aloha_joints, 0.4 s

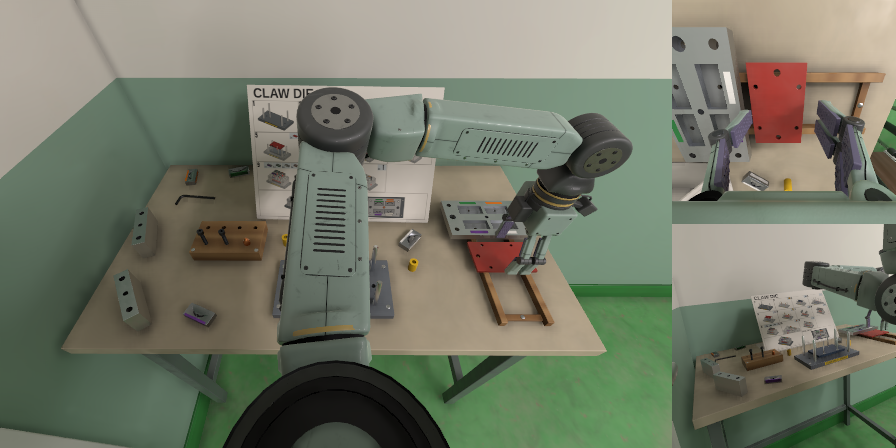R joints -6 104 92 101 76 86 -3, 587 -355 58, -1 1 -100, -100 1 1, 81. Torso joints 618. Base. Head 0 49. Camera 234 0 544, 66 0 -76, 0 -100 0
[-0.112, 1.824, 1.608, 1.758, 1.322, 1.497, -0.054, 0.67, 0.618, 0.000, 0.000, 0.000, 0.001, 0.856]

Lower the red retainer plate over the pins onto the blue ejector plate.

[-0.112, 1.818, 1.613, 1.760, 1.333, 1.487, -0.055, 0.67, 0.618, 0.000, 0.000, 0.000, 0.001, 0.856]
